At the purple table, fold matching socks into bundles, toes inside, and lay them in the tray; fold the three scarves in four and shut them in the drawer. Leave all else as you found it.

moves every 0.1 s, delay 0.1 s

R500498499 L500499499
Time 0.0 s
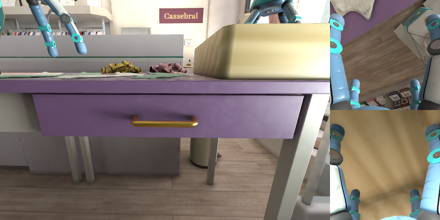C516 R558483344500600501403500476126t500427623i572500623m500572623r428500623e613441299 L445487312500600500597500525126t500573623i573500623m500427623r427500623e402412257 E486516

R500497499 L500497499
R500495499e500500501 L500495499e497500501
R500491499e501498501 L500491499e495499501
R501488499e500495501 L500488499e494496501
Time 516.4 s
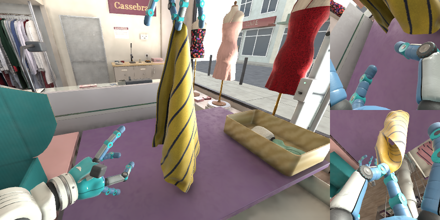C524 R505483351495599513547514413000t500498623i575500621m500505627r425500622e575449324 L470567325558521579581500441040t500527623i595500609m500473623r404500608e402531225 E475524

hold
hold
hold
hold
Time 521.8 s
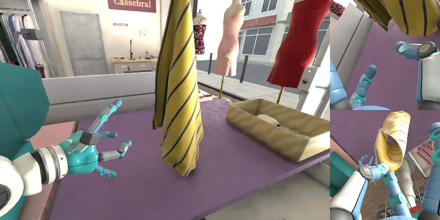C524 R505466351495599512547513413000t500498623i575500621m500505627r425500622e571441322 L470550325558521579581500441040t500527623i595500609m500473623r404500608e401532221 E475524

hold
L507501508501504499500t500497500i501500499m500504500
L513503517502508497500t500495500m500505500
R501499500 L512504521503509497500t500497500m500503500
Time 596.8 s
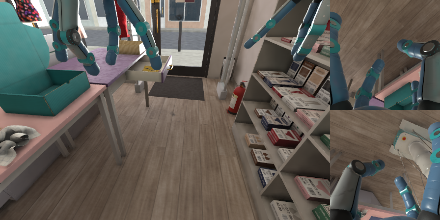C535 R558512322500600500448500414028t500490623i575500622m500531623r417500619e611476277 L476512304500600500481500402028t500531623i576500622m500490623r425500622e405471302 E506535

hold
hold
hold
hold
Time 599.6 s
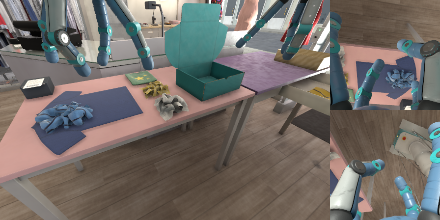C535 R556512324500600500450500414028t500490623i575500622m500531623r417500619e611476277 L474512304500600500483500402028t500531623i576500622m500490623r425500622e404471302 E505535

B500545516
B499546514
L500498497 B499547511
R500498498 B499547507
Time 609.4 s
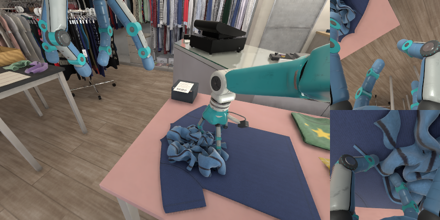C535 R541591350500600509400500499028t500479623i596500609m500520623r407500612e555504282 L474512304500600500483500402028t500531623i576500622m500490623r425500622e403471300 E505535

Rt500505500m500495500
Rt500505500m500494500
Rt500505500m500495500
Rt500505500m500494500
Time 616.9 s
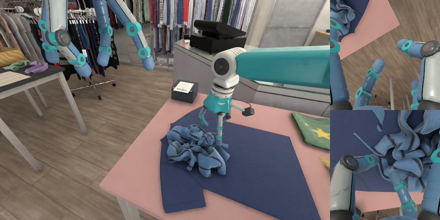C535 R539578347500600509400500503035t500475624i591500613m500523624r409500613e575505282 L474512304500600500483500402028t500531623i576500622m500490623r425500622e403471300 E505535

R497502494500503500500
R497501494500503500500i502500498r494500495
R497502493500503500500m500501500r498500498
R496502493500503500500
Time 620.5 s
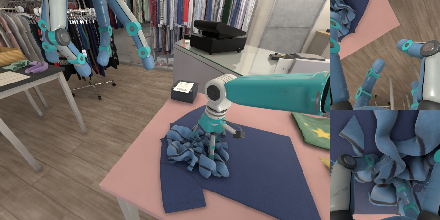C535 R537593343501600509401500512030t500479623i594500610m500522623r403500608e567510279 L474512304500600500483500402028t500531623i576500622m500490623r425500622e403471300 E505535

Rt500505500m500495500
Rt500505500m500495500
Rt500505500m500495500
Rt500505500m500495500
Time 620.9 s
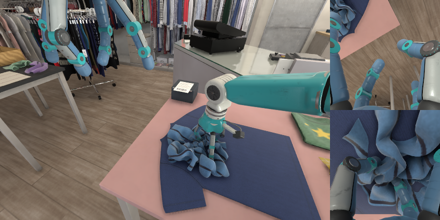C535 R537593343501600509401500512020t500484623i594500610m500517623r403500608e567510279 L474512304500600500483500402028t500531623i576500622m500490623r425500622e403471300 E505535

Rt500505500m500494500
Rt500505500m500494500
Rt500505500m500494500
Rt500506500m500493499
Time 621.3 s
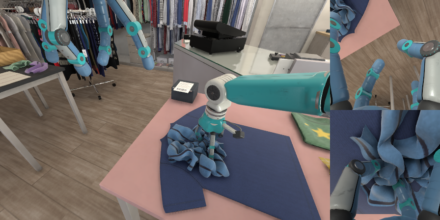C535 R537593343501600509401500512011t500489624i594500610m500513624r403500608e567510279 L474512304500600500483500402028t500531623i576500622m500490623r425500622e403471300 E505535

Rt500506500m500492499
Rt500507499m500492498
Rt500505498m500493497
Rt500515491i500500499m500478487r503500503
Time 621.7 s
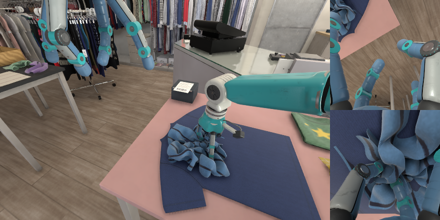C535 R537593343501600509401500512004t500493625i595500610m500510626r403500608e567510280 L474512304500600500483500402028t500531623i576500622m500490623r425500622e403471300 E505535

Rt500523483i498500502m500467475r505500504
Rt500527479i495500504m500463468r505500504
Rt500526480i494500504r505500504
Ri494500504m500464469r505500504
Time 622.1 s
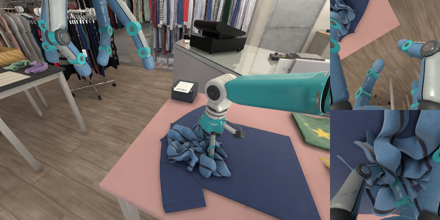C535 R537593343501600509401500512000t500495624i592500612m500508624r408500612e567510279 L474512304500600500483500402028t500531623i576500622m500490623r425500622e403471300 E505535

Ri494500504r505500504
Ri494500504r506500504
Rr506500504
Ri494500503r506500503
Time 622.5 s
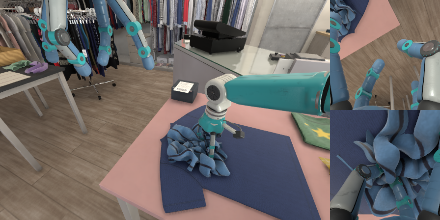C535 R537593343501600509401500512000t500495624i586500616m500508624r413500616e567510279 L474512304500600500483500402028t500531623i576500622m500490623r425500622e403471300 E505535

Ri494500503r505500503
Rr504500502
Ri494500503r505500502
Ri494500503
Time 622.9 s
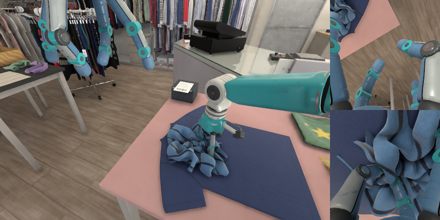C535 R537593343501600508401500512000t500495624i581500619m500508624r419500620e567510279 L474512304500600500483500402028t500531623i576500622m500490623r425500622e403471300 E505535

Rr504500502
hold
hold
R500493499
R500486499
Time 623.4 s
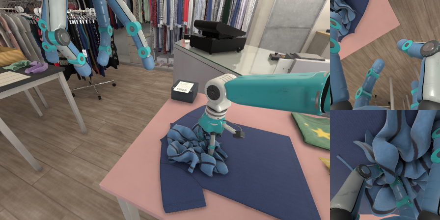C535 R537593343501600508401500512000t500495624i578500620m500508624r424500622e567510279 L474512304500600500483500402028t500531623i576500622m500490623r425500622e403471300 E505535

R500484498
R500483498
R499483498
R499483498
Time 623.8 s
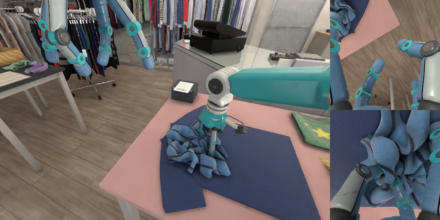C535 R537587342501600509401500512000t500495624i576500622m500508624r425500622e573509280 L474512304500600500483500402028t500531623i576500622m500490623r425500622e403471300 E505535

R500483498
R500483499
R500483499
R499484498
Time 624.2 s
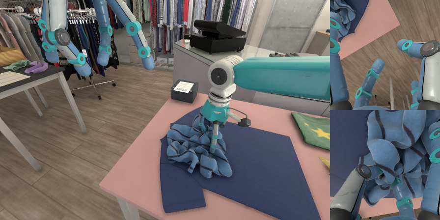C535 R537581342501600509401500512000t500495624i576500622m500508624r425500622e577508280 L474512304500600500483500402028t500531623i576500622m500490623r425500622e403471300 E505535

R499490498
R500496499
hold
hold
hold
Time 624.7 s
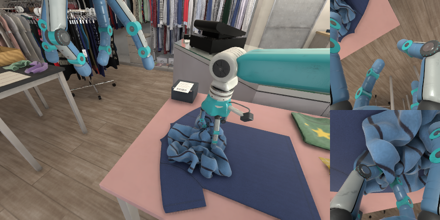C535 R536577342501600509401500512000t500495624i576500622m500508624r425500622e579506281 L474512304500600500483500402028t500531623i576500622m500490623r425500622e403471300 E505535

hold
R498485497
R495472495
R495467495
R495468494e509486506
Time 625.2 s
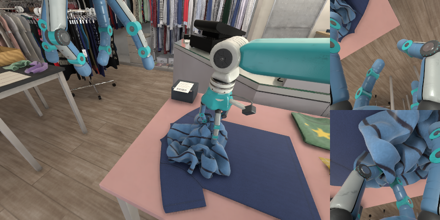C535 R535569340501600509401500512000t500495624i576500622m500508624r425500622e581505281 L474512304500600500483500402028t500531623i576500622m500490623r425500622e403471300 E505535

R495468495e508485506
R495468495e505488505
R495467495
R495467494
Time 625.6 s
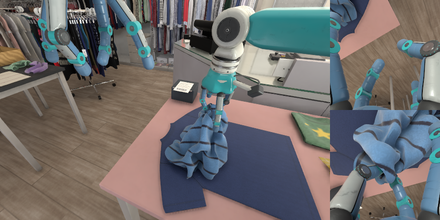C535 R533555339501600509401500512000t500495624i576500622m500508624r425500622e584499284 L474512304500600500483500402028t500531623i576500622m500490623r425500622e403471300 E505535

R496465495
R498461495
R500459496501500499500
R501458496
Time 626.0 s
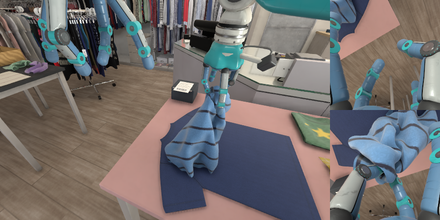C535 R532540337501600509401500512000t500495624i576500622m500508624r425500622e586493286 L474512304500600500483500402028t500531623i576500622m500490623r425500622e403471300 E505535

R502457496501500500500
R501457495501499500500
R501456496502500500500e506468506
R501456496e509459505
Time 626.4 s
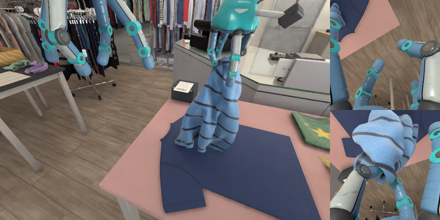C535 R532521335501599511401500511000t500495624i576500622m500508624r425500622e588485288 L474512304500600500483500402028t500531623i576500622m500490623r425500622e403471300 E505535

R502457495501500500500e507462503
R503457495501500499500e504461502
R507458495501500499500e508466499
R511460494502500500500e512470495
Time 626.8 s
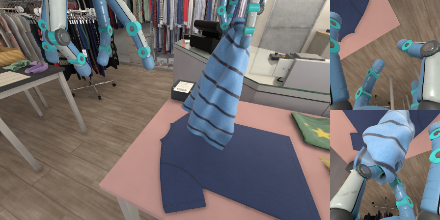C535 R533502334502599514401500512000t500495624i576500622m500508624r425500622e591467289 L474512304500600500483500402028t500531623i576500622m500490623r425500622e403471300 E505535

R515461494502500501500e515469492
R517461493502500501500e515466490
R517459493502499500500e515468488
R516460494502499500500e513473488
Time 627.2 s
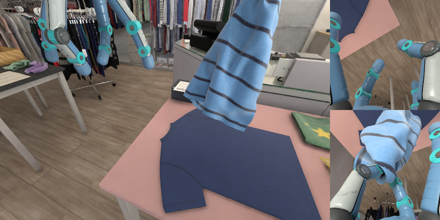C535 R540485332501599517401499512000t500495624i576500622m500508624r425500622e598453286 L474511304500600500483500402028t500531623i576500622m500490623r425500622e403471300 E505535

R517461494503500500500e511471487
R516464494e510475487
R510476495501500500500e506486492
hold
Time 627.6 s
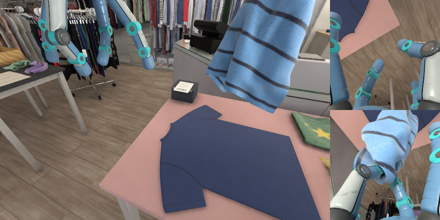C535 R547470330501598520401498511000t500495624i576500622m500508624r425500622e603441280 L474512304500600500483500402028t500531623i576500622m500490623r425500622e403471300 E505535

hold
hold
hold
E510506
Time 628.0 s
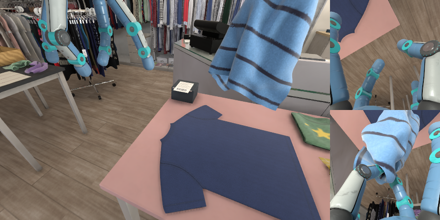C535 R547469330501598520401498511000t500495624i576500622m500508624r425500622e603440280 L474512304500600500483500402028t500531623i576500622m500490623r425500622e403471300 E505535

E531521
E553535
E560540
E545530
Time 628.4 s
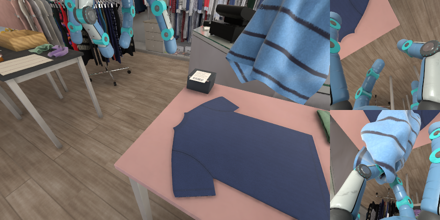C541 R561467323504598520403499525000t500495624i576500622m500508624r425500622e609438266 L485510308500600500469500405028t500531623i576500622m500490623r425500622e414469314 E513540

hold
hold
hold
hold
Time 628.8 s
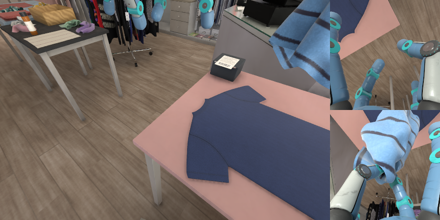C545 R571466316506598519407499537000t500495624i576500622m500508624r425500622e612436253 L494508310500600500458500409028t500531623i576500622m500490623r425500622e424467325 E520545

hold
hold
hold
B494500495
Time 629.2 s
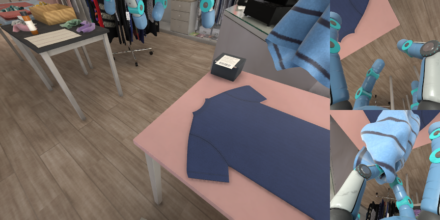C545 R572466316506598519407499537000t500495624i576500622m500508624r425500622e612436253 L494508310500600500458500409028t500531623i576500622m500490623r425500622e424467325 E520545

B482500484
R498497495501500500500 B469501471
R498495492 B458500461
B448500453
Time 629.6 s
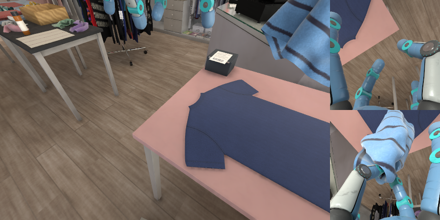C546 R571466316506598520407498537000t500495624i576500622m500508624r425500622e613436256 L494508310500600500458500409028t500531623i576500622m500490623r425500622e424467326 E520545

R500499498 L500499499 B443500443
B442499438
B445498437
L500499501 B451497437
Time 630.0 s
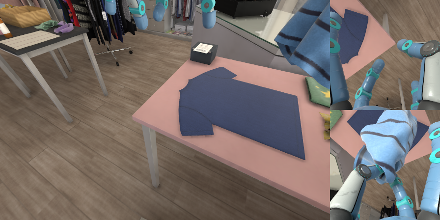C545 R572466316506598520407498537000t500495624i576500622m500508624r425500622e614437258 L494508310500600500458500409028t500531623i576500622m500490623r425500622e424468327 E520545

B462496443
B474496452
B488495462
R501500504 B497495473
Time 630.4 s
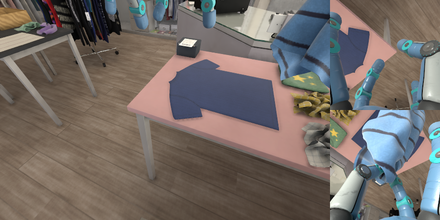C545 R572466316506598520407498537000t500495624i576500622m500508624r425500622e613437256 L495508310500600500458500409028t500531623i576500622m500490623r425500622e424468326 E520545

L500500502 B499495481
B499494482
B500494476
B500493471
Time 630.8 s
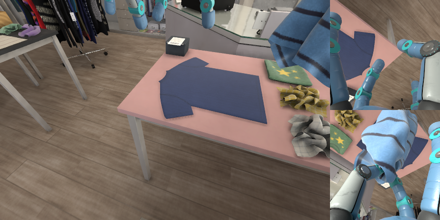C545 R572466316506598520407498537000t500495624i576500622m500508624r425500622e613437254 L494508310500600500458500409028t500531623i576500622m500490623r425500622e424467324 E520545

B500492466
B500491458
R500499499 B500489453
B500488449
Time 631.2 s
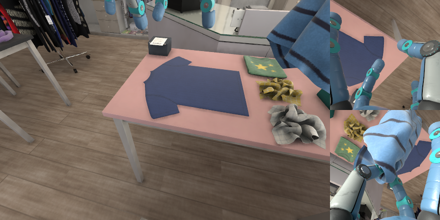C545 R572466316506598520407498537000t500495624i576500622m500508624r425500622e612437255 L494508310500600500458500409028t500531623i576500622m500490623r425500622e423468324 E520545

L501498499 B501486445
B501484439
R501499500 B501482436
B501480431
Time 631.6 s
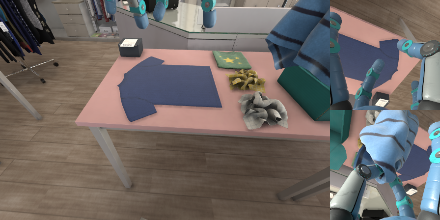C545 R572466316506598520407498537000t500495624i576500622m500508624r425500622e612437256 L495508310500600500458500409028t500531623i576500622m500490623r425500622e422467323 E520545

L500499499 B502477428
B504475424
R502499500500501500500 B505473424
B506470432
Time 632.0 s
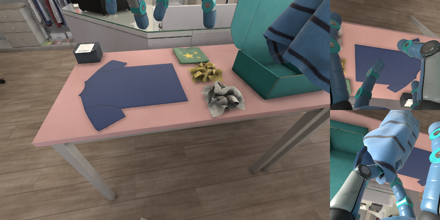C545 R572466316506598520407498537000t500495624i576500622m500508624r425500622e612437257 L495508310500600500458500409028t500531623i576500622m500490623r425500622e422468322 E520545

B505467434
B504464436
B504461435
B504458434
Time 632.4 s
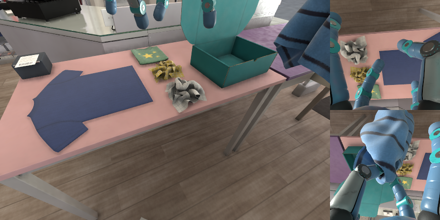C545 R572466316506598520407498537000t500495624i576500622m500508624r425500622e612437257 L495508310500600500458500409028t500531623i576500622m500490623r425500622e422468322 E520545

B504456439
L500499499 B504453443
B503451446
B502448449
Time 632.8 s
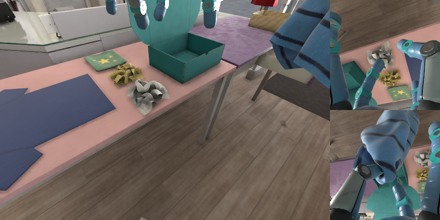C545 R572466316506598520407498537000t500495624i576500622m500508624r425500622e612437256 L495508310500600500458500409028t500531623i576500622m500490623r425500622e422468323 E520545

B502445451
B502443454
B501440459
B500438464
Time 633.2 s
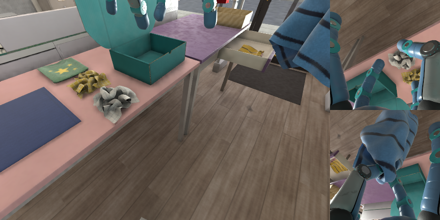C545 R572466316506598520407498537000t500495624i576500622m500508624r425500622e612437255 L495508310500600500458500409028t500531623i576500622m500490623r425500622e423468323 E520545

B500435469
B500433474
B499431480
B499430485
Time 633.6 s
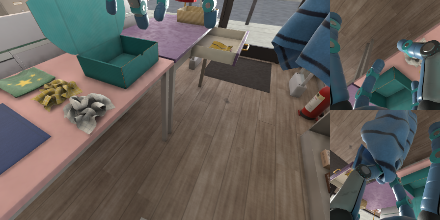C545 R572466316506598520407498537000t500495624i576500622m500508624r425500622e612437255 L495508310500600500458500409028t500531623i576500622m500490623r425500622e424468324 E520545

B498428492
B497427498
R498498499500499500500 B496426499
B496426500
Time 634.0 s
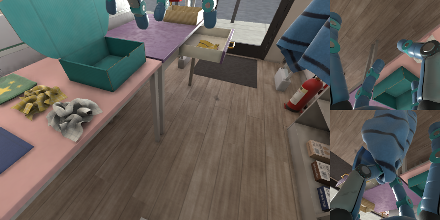C545 R572466316506598520407498537000t500495624i576500622m500508624r425500622e613437253 L495508310500600500458500409028t500531623i576500622m500490623r425500622e425467324 E520545

L499498498
R500499499 B498425506
B503425505
B510425515
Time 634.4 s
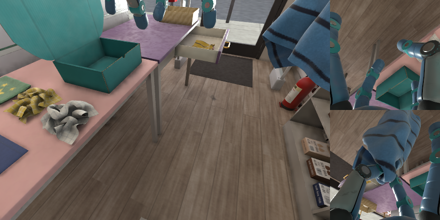C545 R572466316506598520407498537000t500495624i576500622m500508624r425500622e613437253 L495508310500600500458500409028t500531623i576500622m500490623r425500622e425468325 E520545

R500500502 B515425520
B520425521
B526425522
B532426523
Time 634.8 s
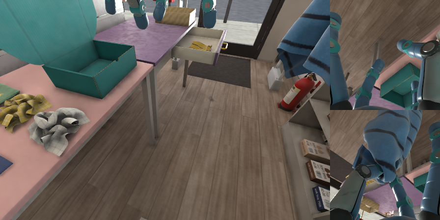C545 R572466316506598520407498537000t500495624i576500622m500508624r425500622e613437252 L495508310500600500458500409028t500531623i576500622m500490623r425500622e425467324 E520545

B536427523
B541428523
B546429524
B551430524
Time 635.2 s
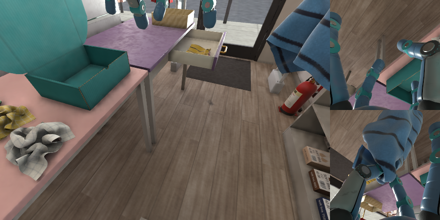C545 R572466316506598520407498537000t500495624i576500622m500508624r425500622e612437250 L495508310500600500458500409028t500531623i576500622m500490623r425500622e424467323 E520545

B555431524
B557432524
B560433525
B563435525
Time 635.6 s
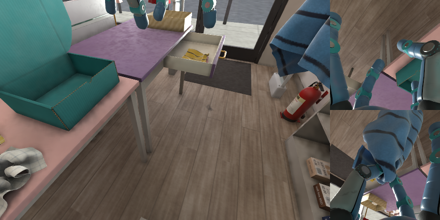C545 R572466316506598520407498537000t500495624i576500622m500508624r425500622e612437250 L495508310500600500458500409028t500531623i576500622m500490623r425500622e424467322 E520545

B566436525
R500499501 B568437526
B569439526
L499499500 B569440526
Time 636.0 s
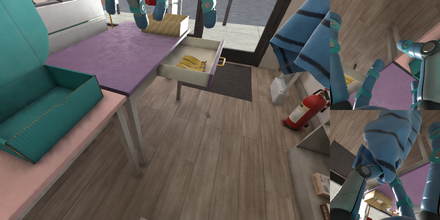C545 R572466316506598520407498537000t500495624i576500622m500508624r425500622e611437249 L495508310500600500458500409028t500531623i576500622m500490623r425500622e424467321 E520545

B571442526
B569443527
B568445527
B568446527
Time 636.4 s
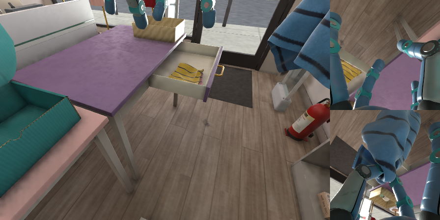C545 R572466316506598520407498537000t500495624i576500622m500508624r425500622e611437249 L494508310500600500458500409028t500531623i576500622m500490623r425500622e423467321 E520545

B567448527
B564449528
B562450528
B560452528
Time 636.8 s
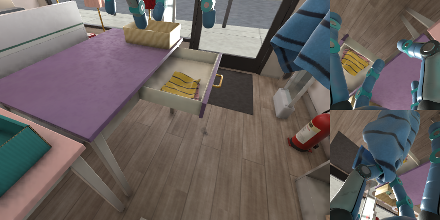C545 R572466316506598520407498537000t500495624i576500622m500508624r425500622e611437249 L494508310500600500458500409028t500531623i576500622m500490623r425500622e423467321 E520545

B556453528
B553454528
R498498498 B549455527
B545456527
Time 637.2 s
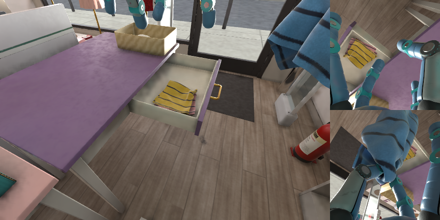C545 R572466316506598520407498537000t500495624i576500622m500508624r425500622e612437250 L494508310500600500458500409028t500531623i576500622m500490623r425500622e424467322 E520545

B540457528
B534457528
B530458527
B525459527
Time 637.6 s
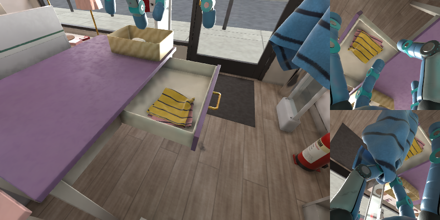C545 R572466316506598520407498537000t500495624i576500622m500508624r425500622e612436251 L494508310500600500458500409028t500531623i576500622m500490623r425500622e424467323 E520545

B519459527
B514459527
B508459527
hold
